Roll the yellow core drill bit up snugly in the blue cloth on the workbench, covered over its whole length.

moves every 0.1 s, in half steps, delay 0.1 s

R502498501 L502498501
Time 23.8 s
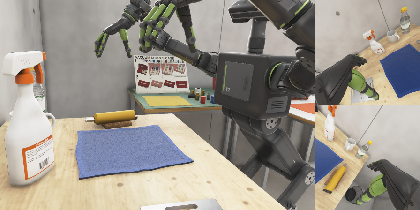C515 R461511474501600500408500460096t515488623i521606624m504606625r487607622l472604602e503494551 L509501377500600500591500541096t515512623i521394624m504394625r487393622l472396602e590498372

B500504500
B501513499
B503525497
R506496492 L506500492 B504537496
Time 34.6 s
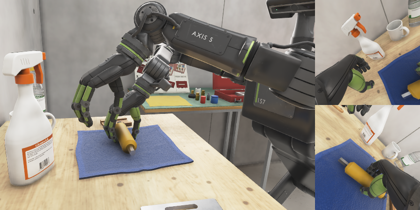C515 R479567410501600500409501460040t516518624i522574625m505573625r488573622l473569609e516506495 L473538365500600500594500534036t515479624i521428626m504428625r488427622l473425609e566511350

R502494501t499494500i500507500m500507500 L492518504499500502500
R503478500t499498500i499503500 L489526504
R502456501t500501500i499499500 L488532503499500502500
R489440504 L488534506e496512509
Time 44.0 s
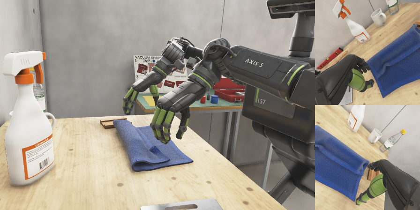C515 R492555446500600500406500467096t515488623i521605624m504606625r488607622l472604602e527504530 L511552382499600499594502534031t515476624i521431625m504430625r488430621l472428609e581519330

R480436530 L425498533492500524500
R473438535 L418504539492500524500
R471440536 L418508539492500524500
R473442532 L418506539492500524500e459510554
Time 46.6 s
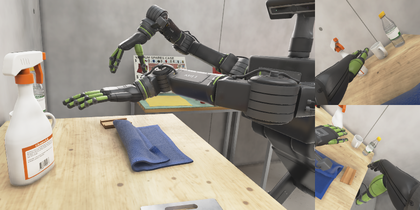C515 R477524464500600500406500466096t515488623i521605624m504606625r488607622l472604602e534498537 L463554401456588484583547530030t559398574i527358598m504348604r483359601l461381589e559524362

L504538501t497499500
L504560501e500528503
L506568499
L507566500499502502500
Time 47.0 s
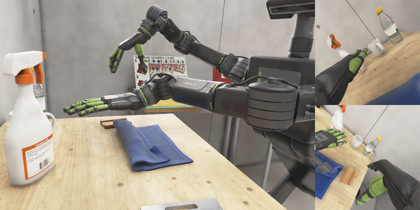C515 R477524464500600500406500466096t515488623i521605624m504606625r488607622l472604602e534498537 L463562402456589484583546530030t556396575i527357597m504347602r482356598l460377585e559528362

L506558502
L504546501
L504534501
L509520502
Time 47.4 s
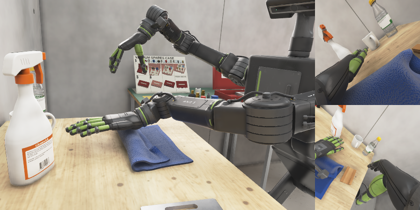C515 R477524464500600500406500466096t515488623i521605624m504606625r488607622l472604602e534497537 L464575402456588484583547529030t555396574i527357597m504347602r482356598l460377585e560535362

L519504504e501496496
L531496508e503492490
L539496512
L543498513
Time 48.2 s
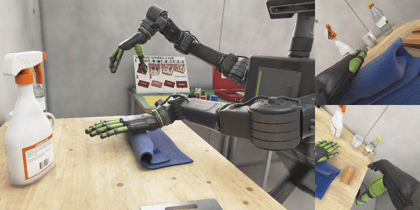C515 R477524464500600500406500466096t515488623i521605624m504606625r488607622l472604602e534497537 L477576407456588484583547530030t555396574i527357597m504347602r482356598l460377585e562536358

L567500521e504498491
L572502521499500502500e502504497
L572506521e502508497
L572506521500500497500e502512501
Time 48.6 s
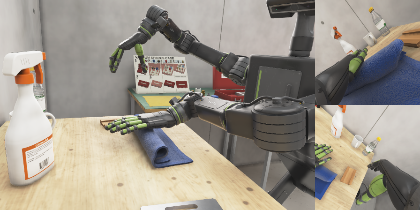C515 R477524464500600500406500466096t515488623i521605624m504606625r488607622l472604602e534497537 L490575411456588485583547530029t555396574i527357597m504347602r482356598l460377585e563536356

L573504523502500491500e499506504
L575500524502500487500t501500500
L575496524504500485500
L576494525504500485500
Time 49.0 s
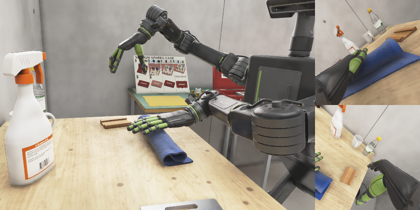C515 R477524464500600500406500466096t515488623i521605624m504606625r488607622l472604602e534497537 L506576417460591486585542531029t555396574i527357597m504347602r482356598l460377585e563537357

L575492524504500485500e494504515
L575490524504500485500t501501500e492500521
L574488525504502485500e489488522
L574486525505502484500t501501501e486470522
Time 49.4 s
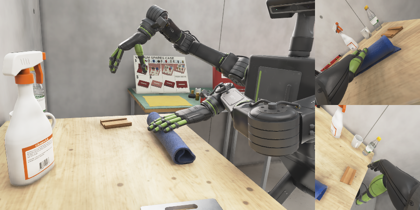C515 R477524464500600500406500466096t515488623i521605624m504606625r488607622l472604602e534497537 L522574422470595489589532532029t556396574i526357597m504347602r482356598l460376583e562539360

L575486527505500484500t500500501e482452527
L566488522504500488500i501500501r501501501l500503504e484440528
L551492519503500492500r501501502e488446526
L534496511i501501502r501502502l500501500e493464520
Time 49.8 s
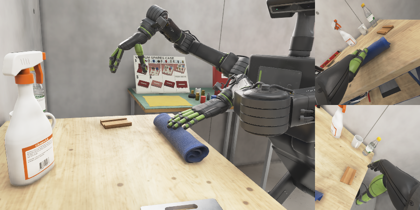C515 R477524464500600500406500466096t515488623i521605624m504606625r488607622l472604602e534497537 L537571428478597492592523533031t557396575i526355595m504346601r482354596l460377585e558529365

Lt501500500i501502503m501502502r501502503l500500499e497482508
Lr501502503l500499499
Lt499499500m500503503
Li500501500m500503504r500503503
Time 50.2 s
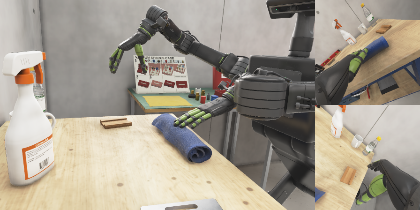C515 R477524464500600500406500466096t515488623i521605624m504606625r488607622l472604602e534497537 L541571429479598493592522533032t557397575i527355596m505345600r483354596l460378585e557524368

Lr500503503
Lt497499500m499503504r500502502
Lt499500500r500502502
L491490496498502506500t501500500i500500499
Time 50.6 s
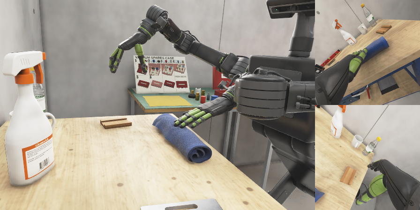C515 R477524464500600500406500466096t515488623i521605624m504606625r488607622l472604602e534497537 L541570429479597493592522533030t555396574i527357598m505346601r482355597l460377585e557524368

L477476488495502514500i500500499m500503504e504470495
Re502496501 L461460475494500515500i501498497m500501502e510434483
L451450465496500512500i500498497m500499499r500499499e522402471
L447446450m500499498e538390453
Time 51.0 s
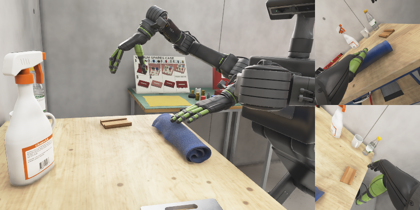C515 R477524464500600500406500466096t515488623i521605624m504606625r488607622l472604602e534497537 L536566427471595489590531531028t556396574i527359600m504348604r482357599l460377585e558517366

L450448440m500500499e546420439
L463448427500504500500m500501500e553454420
L477454415500508497500m500497496e564478405
L486458409501510498500e571500399
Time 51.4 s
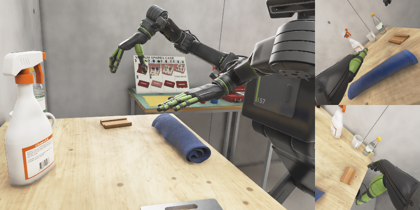C515 R477524464500600500406500466096t515488623i521605624m504606625r488607622l472604602e534497537 L525555414469595489590533530026t556396574i526359601m504351608r482356598l460377585e568499353

L489460409501510498500m500495494e576512402
L489462409500510497500e581508416
L491464413500510497500
L492466421501508498500
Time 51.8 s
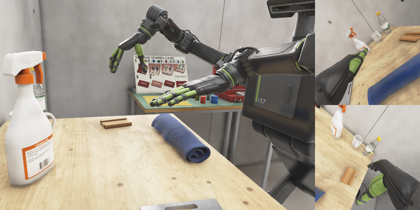C515 R477524464500600500406500466096t515488623i521605624m504606625r488607622l472604602e534497538 L522546394471595492593530523027t556396574i526359601m504350606r482356598l460377585e585499332

L492470431501506498500m500501500
L497480455500504500500
L500490483500502500500m500496495
hold
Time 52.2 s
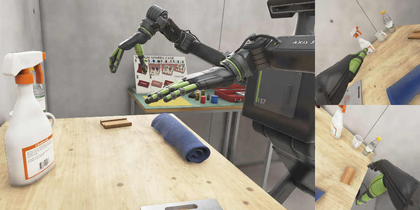C515 R477524464500600500406500466096t515488623i521605624m504606625r488607622l472604602e534497538 L520540380472596495594529518025t556396574i526359601m504353609r482356598l460377585e599501322

hold
hold
hold
Lm500501500
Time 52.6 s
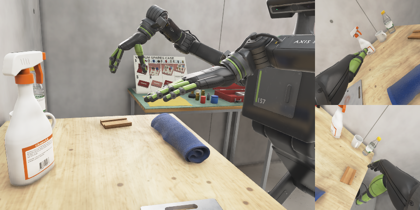C515 R477524464500600500406500466096t515488623i521605624m504606625r488607622l472604602e534497538 L520540380472596495594529518027t556396574i526359601m504350606r482356598l460377585e599501322

Lm500497496
hold
hold
hold
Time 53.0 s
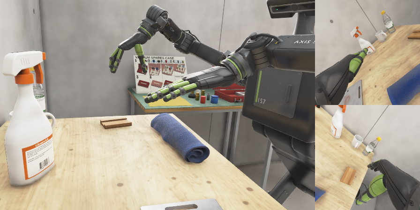C515 R477524464500600500406500466096t515488623i521605624m504606625r488607622l472604602e534497538 L520540380472596495594529518026t556396574i526359601m504350607r482356598l460377585e599501322

hold
Lm500501500
Lm500497496
hold
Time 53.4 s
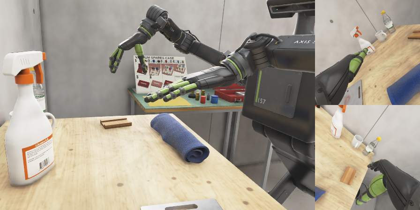C515 R477524464500600500406500466096t515488623i521605624m504606625r488607622l472604602e534497538 L520540380472596495594529518026t556396574i526359601m504351607r482356598l460377585e599501322

hold
hold
hold
hold
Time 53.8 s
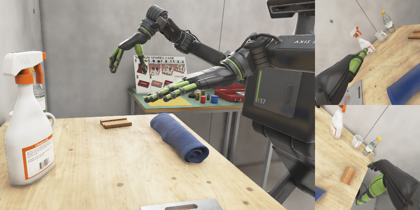C515 R477524464500600500406500466096t515488623i521605624m504606625r488607622l472604602e534497538 L520540380472596495594529518027t556396574i526359601m504350606r482356598l460377585e599501322

done
